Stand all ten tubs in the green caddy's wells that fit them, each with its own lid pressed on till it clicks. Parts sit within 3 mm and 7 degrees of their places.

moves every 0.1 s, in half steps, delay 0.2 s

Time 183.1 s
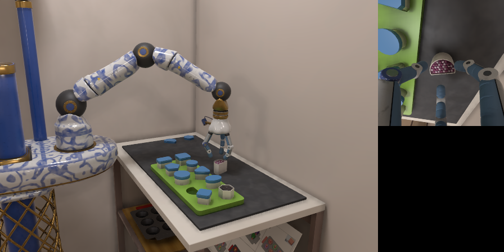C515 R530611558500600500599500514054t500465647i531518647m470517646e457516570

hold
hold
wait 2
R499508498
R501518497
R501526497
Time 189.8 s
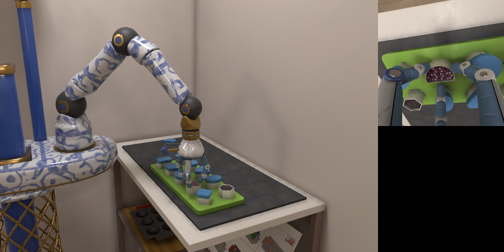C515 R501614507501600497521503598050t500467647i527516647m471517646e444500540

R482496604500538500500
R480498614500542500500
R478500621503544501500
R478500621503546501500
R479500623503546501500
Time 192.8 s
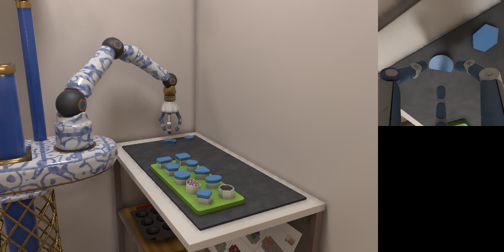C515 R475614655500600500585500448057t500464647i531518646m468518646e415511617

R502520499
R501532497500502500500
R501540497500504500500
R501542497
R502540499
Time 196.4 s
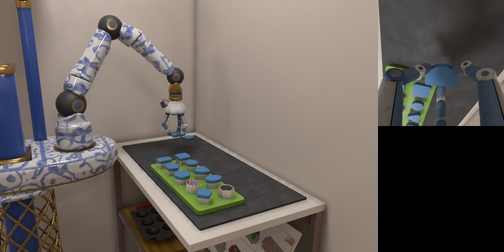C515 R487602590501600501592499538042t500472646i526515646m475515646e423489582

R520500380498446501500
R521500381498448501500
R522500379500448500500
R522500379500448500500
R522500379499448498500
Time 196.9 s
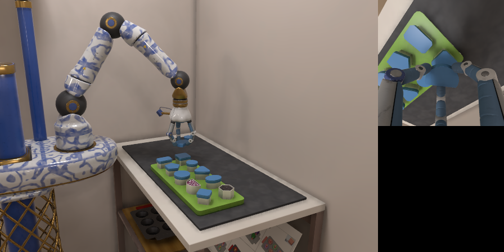C515 R492602561500600501567499574043t500472646i526515646m474515646e429488567

R523500381499448498500
R521500381500448500500
R522500379498446501500e526520448
R522500379497446499500e526524446
R520500386499450498500e524524443
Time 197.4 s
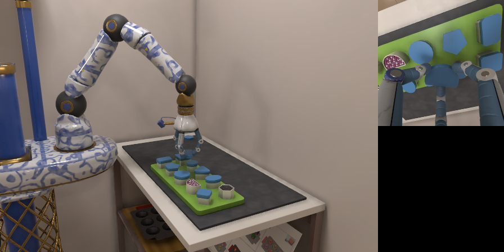C515 R498602526500600501520499598043t500472646i526515646m474515646e436492552

R517500398499456498500i477491490m522489490
R514500423499466498500
R509500449499478498500
R506500472499488498500
R502500488
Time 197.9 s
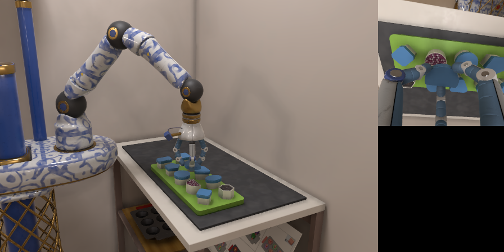C515 R502602505500600501489499599043t500472646i526516646m474515646e441498539

hold
hold
R500514500498500501500
R499530498496502502500
R502544499
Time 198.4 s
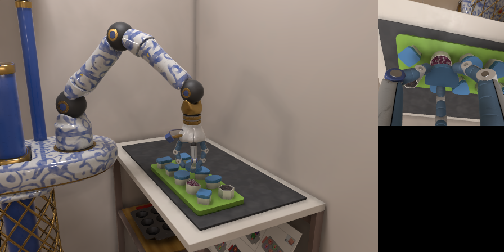C515 R502603504500600501487499599043t500472646i526516646m474515646e442499538

R500548500498502501500
R499540498
R500528500
R500518500500500500500
R500514500t500514495i478491491m523490490
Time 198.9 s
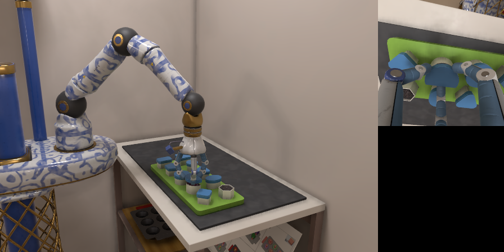C515 R502614503499600499489501599043t500472646i526516646m474515646e446503537

R500512500
R499510503
hold
hold
hold
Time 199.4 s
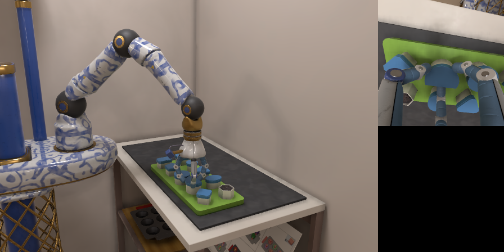C515 R502616503500600499489501599043t500472646i526515646m475515645e447504536

R500498500
R501492502
R501492502
R503494501
R502502499
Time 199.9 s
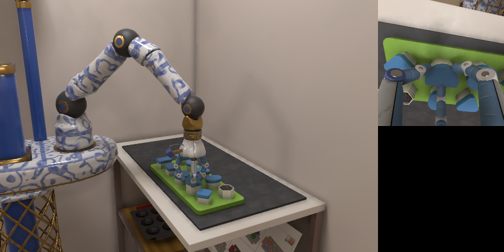C515 R502615504499600499489501599043t500472646i526516646m474516646e446504537

R500508500
R500510500i477492490m523490490
R500508500
R500506500
hold
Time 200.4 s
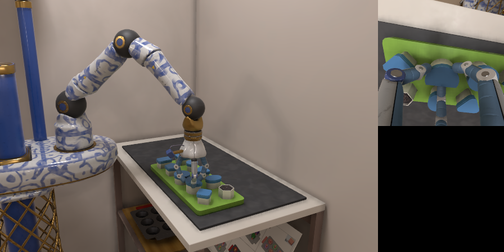C515 R503616504499600499489501599043t500472646i526516646m474516646e447505536

hold
hold
R500506500
R500514500
R500516500
R501520502
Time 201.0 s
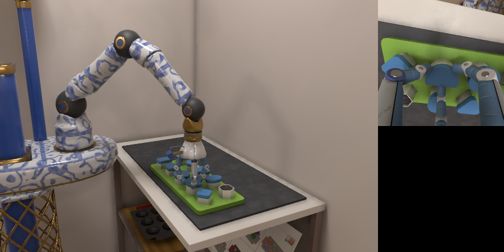C515 R503617504499600499489501599043t500473646i526516646m474516646e448505536

hold
Rt500515494i480487491m520487491
R500508500
R500500500
R500500500
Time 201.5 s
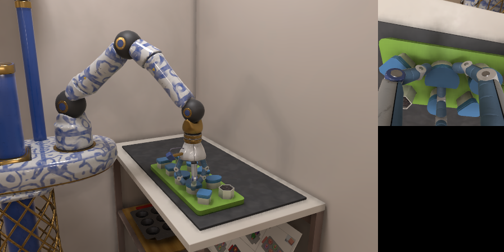C515 R503618504500600499489501599042t500472646i526515645m475515645e448505536

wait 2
R500500500t500508498i489494497m511494497
Rt500501500i499500500m501500500
R500498500t500499500i501500500m499500500
R500496500t500499500i501501500m499501500
R500486500t500498499i501501499m499501499
R499474503t500498499i502501499m498501499
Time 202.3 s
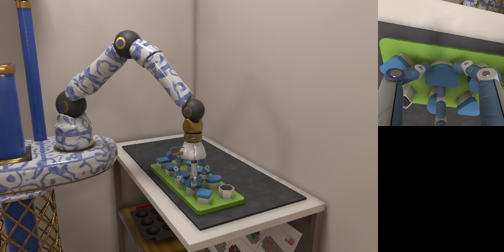C515 R503617504499600499489501599047t500470646i528516646m472516646e447505536

R499470518500502500500t500494500i504503500m496502500
R501476539i504502501m496502501
R499486567500504500500t500496501i502501501
R498494591500508500500i501501501
R497498609501508502500e493484561
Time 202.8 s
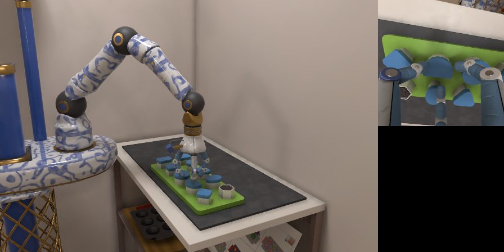C515 R502611512500600499490501600057t500464646i532518646m469518646e444500541

R496500618501508502500t500499500
R498500622500508500500
R498500622502510499500
R497500620503510501500
R497500620501508502500
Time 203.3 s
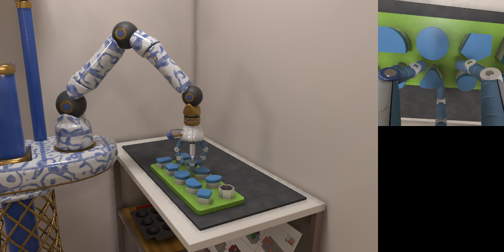C515 R502611539500600499498501600059t500462647i533519646m468518646e442496557

R498500622500508500500
R497500620500508500500
R497500620502508499500
R498500622502508499500e492510559
R497500620500508500500
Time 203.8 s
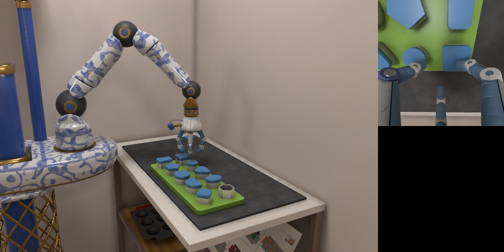C515 R501611575499600499507501600059t500462647i533519646m468518646e439497572

R497500620500510500500
R497500620502510499500
R498500622502508499500
R498500622502508499500
R497500620502508499500
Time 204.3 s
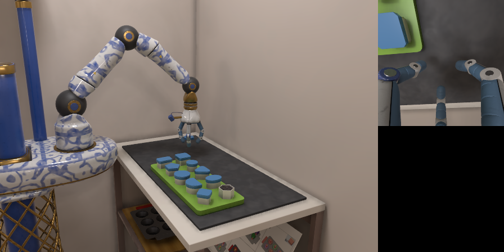C515 R500611607499600499515501599059t500462647i533519646m468518646e438502587

R497500620502508499500
R497500620500508500500
R497502620500510500500
R497502620501510497500e496556560
R497500620503508497500e498564559
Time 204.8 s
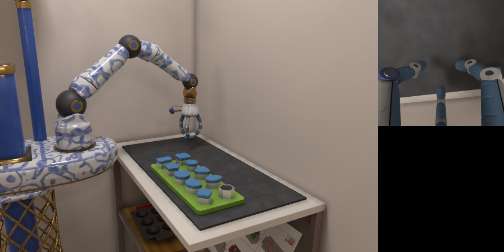C515 R500611639499600499523501597059t500462647i533519646m468518646e438513602

R496500612502508499500
R498502591502506499500
R500506569502504499500
R501512540
R501516519502502499500
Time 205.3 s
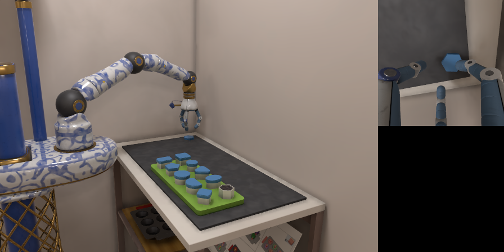C515 R499612664500600499529501596059t500462647i533519646m468518646e439531615

hold
hold
hold
hold
R500514500
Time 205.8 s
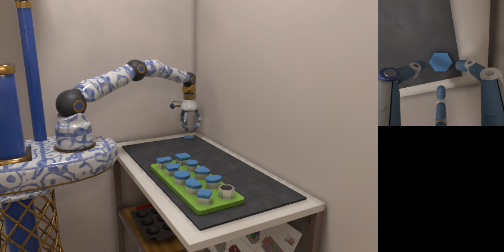C515 R499614668500600500530500595059t500462647i533519646m468518646e440535616

R501526502
R501536502
R502540499
R499540498
R500536500
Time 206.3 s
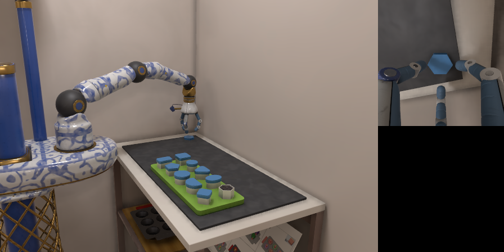C515 R499621669500600500530500595059t500462647i533519646m468518646e440538616

R500528500
R500518500
R500508500
hold
hold
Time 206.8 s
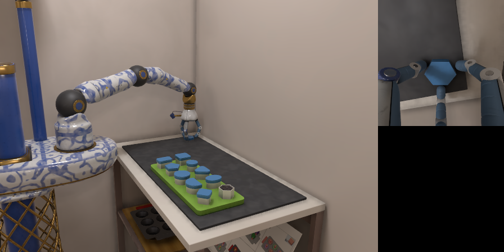C515 R499627669500600500530500595059t500462647i533519646m468518646e441541617

Rt500504500i496498500m503498500
Rt500505500
Rt500505500m503498500
Rt500505500i496498500m503498500
Rt500505500i496498500m503498500
Rt500501500m500500501
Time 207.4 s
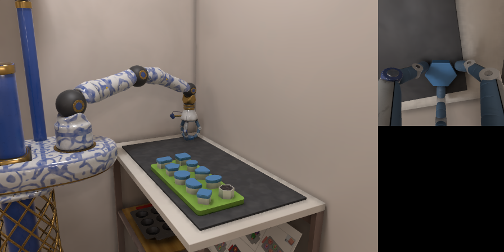C515 R499627669500600500530500595051t500468647i531518647m471517646e441541617

Rt500499500i495497500m499500500
hold
Ri495497500
hold
Ri494497499
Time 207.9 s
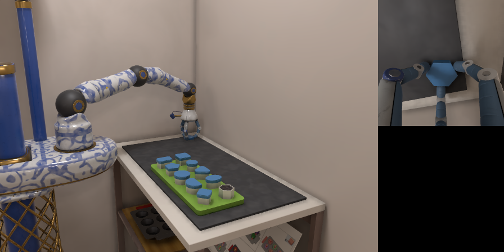C515 R499627669500600500530500595050t500468647i529517647m471517646e441541617

hold
Ri497498499
Rt500507498i492495497m507496498
Rt500514495i483490493m516491494
Rt500519493i476486489m523487490
R500496496500502500500i477487490
R502482488t500517494m521488491
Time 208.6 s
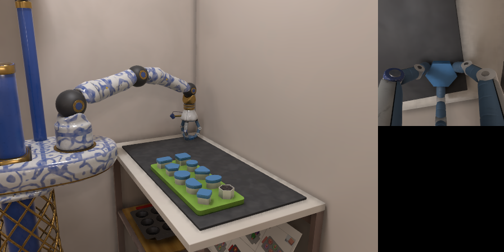C515 R499627669500600500530500595045t500470646i527515646m472516646e441541617

R505458474500504500500
R509430449500506500500
R515410420500510500500
R520406395498514501500
R522418379498516501500
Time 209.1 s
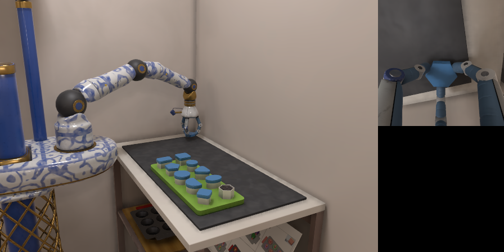C515 R501617661500600501534499594045t500471646i526515646m472516646e440526611

R521446372498516501500e491428445
R523472370498516501500e497448450
R523490372498516501500e504462451
R525496371498516501500e510470451
R523498372499516503500e513478453
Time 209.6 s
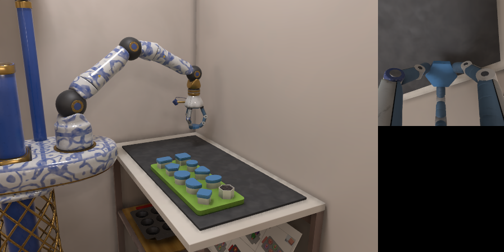C515 R506602629500600501547499588045t500471646i526515646m472516646e438508596

R524500374499518503500e515484453
R524500374498518501500
R523500372498516501500
R522500374498516501500
R522500374498516501500
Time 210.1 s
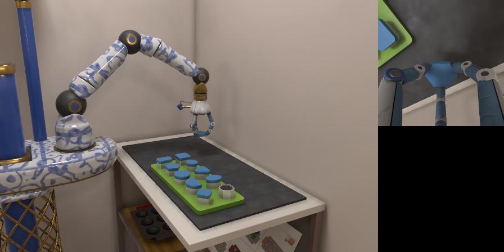C515 R513602595500600501560500580045t500471646i526515646m472516646e442503583

R522500374498516501500
R524500374498516501500
R525500375500516500500
R524500374500516500500
R521500372498518501500e528522452
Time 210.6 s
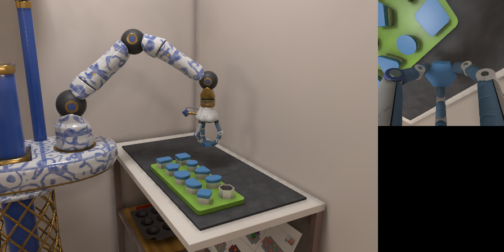C515 R519602562499600500571501570045t500471646i526515646m472516646e448504569

R522500374497518499500e530528451
R522500374499516498500e529530443
R524500374499516498500
R524500374500516500500
R523500381500516500500
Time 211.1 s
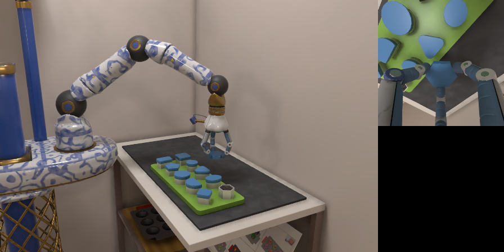C515 R526602524499600500582501557045t500471646i526515646m472516646e456512554

R519500388499514498500
R516500407499512498500
R510500435499508498500
R506500463497506499500
hold
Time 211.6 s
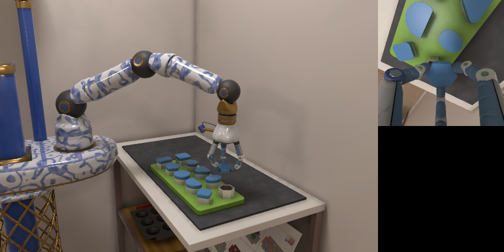C515 R530602498498600501588501547045t500471646i526515646m472516646e461525536

R501500497500500500500
Rm522489491
hold
R501504502
R501518502499498498500
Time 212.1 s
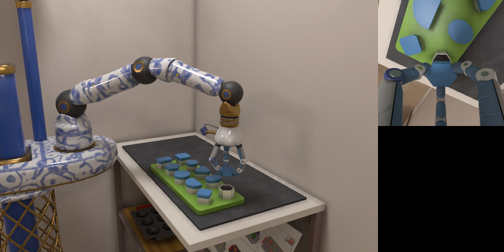C515 R531602496498600500589501546045t500471646i526515646m473516646e462527535

R500534500
R500544500500498500500
R500546500
R500536500
R500524500
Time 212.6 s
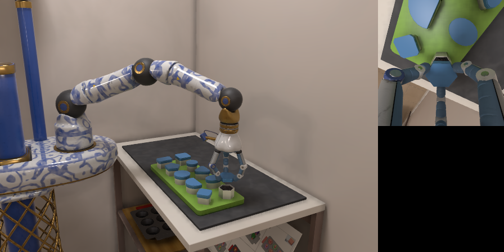C515 R531611496499600500588501548045t500471646i526515646m473516646e463530535

R500516500
R500514500
R501512502
R501508502
hold
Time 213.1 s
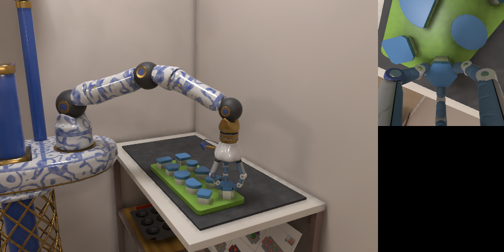C515 R531616496499600500588501548045t500471646i526515646m473516646e464532535

R500500500
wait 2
R500506500
R500512500
R500516500
R500520500
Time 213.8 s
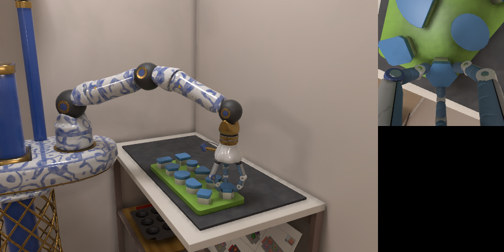C515 R531617496499600500588501548045t500471646i526515646m473516646e464532535

R500520500
hold
R498510501
R498502501
R500502500
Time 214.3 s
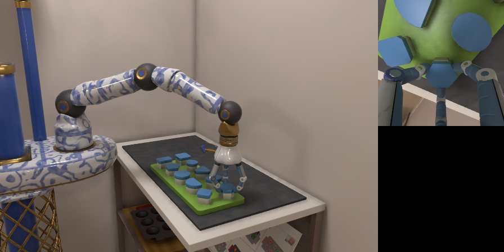C515 R531618496499600500588501548045t500471646i526515646m473516645e464532535

R500502500
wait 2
Rt500509497i488493496m511494496
R500500500t500500499i499500500m501500500
Rt500499500i501500500m499500500
R500498500t500499500i501501500m499501500
R498486501t500499500i501501500m499501500
R498468501t500498500i502501500m498501500
